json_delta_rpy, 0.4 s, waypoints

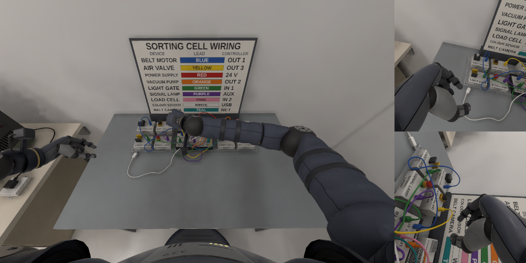R 595 89 992, 66 -10 -74, 27 96 11, 16, tips 15 25 124, 15 68 125, 7 44 74, -10 40 66, -21 39 59. L 403 389 1047, 21 -62 -76, -88 -46 13, 18, tips 15 -23 124, 15 -70 125, 7 -43 74, -10 -40 66, -22 -39 59. Base. Head 0 50. Camera 127 -1 1495, 64 0 -77, 0 -100 0

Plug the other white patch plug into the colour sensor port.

{"right": {"position": {"x": -47.7, "y": -91.9, "z": 36.5}, "rotation": {"roll": 7.3, "pitch": 13.5, "yaw": -6.8}, "thumb": {"thumb_x": 0.1, "thumb_y": -0.1, "thumb_z": 0.0}, "index": {"index_x": -0.1, "index_y": 0.2, "index_z": 0.0}, "middle": {"middle_x": -0.1, "middle_y": -0.2, "middle_z": -0.3}, "ring": {"ring_x": -0.1, "ring_y": -0.1, "ring_z": 0.0}, "little": {"little_x": 0.4, "little_y": 0.1, "little_z": 0.1}}, "left": {"position": {"x": 38.4, "y": -11.2, "z": -78.6}, "rotation": {"roll": 3.5, "pitch": -3.2, "yaw": 22.8}, "thumb": {"thumb_x": 0.1, "thumb_y": -0.4, "thumb_z": 0.0}, "index": {"index_x": -0.1, "index_y": -0.1, "index_z": 0.0}, "middle": {"middle_x": 0.0, "middle_y": 0.1, "middle_z": -0.2}, "ring": {"ring_x": 0.0, "ring_y": 0.0, "ring_z": -0.1}, "little": {"little_x": 0.6, "little_y": -0.3, "little_z": -0.8}}, "base": {"forward": -0.1, "left": 0.0, "turn_left": 0.0}}
